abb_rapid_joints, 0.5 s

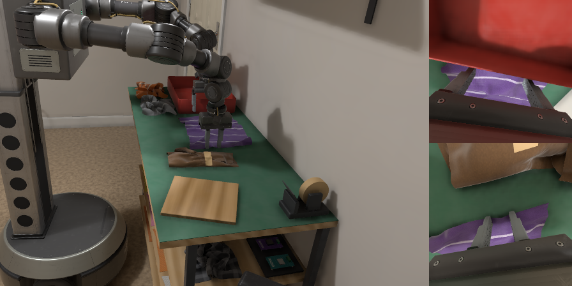R joints 91 17 -118 66 -64 12 44, 622 -225 14, 0 0 -100, -99 -12 0, 34. L joints 92 4 -116 62 -60 16 69, 625 70 39, 2 -13 -99, 99 12 0, 91. Torso joints 675. Base. Camera 421 -1403 608, 15 88 -44, 99 -13 8
T_ROB_R: MoveAbsJ [90.6,17.5,-118.0,66.1,-64.3,11.6,44.0], vmax, fine, tool0;
T_ROB_R: g_MoveTo 34.0;
T_ROB_L: MoveAbsJ [91.9,3.7,-116.4,61.7,-60.2,16.5,69.3], vmax, fine, tool0;
T_ROB_L: g_MoveTo 91.2;
Set_torso [675.3];
Set_base [0.0,0.0,0.0];

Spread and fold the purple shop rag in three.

T_ROB_R: MoveAbsJ [90.4,17.4,-118.0,65.8,-64.2,11.7,43.9], vmax, fine, tool0;
T_ROB_R: g_MoveTo 33.5;
T_ROB_L: MoveAbsJ [96.6,1.3,-115.0,68.4,-68.8,15.2,75.7], vmax, fine, tool0;
T_ROB_L: g_MoveTo 40.1;
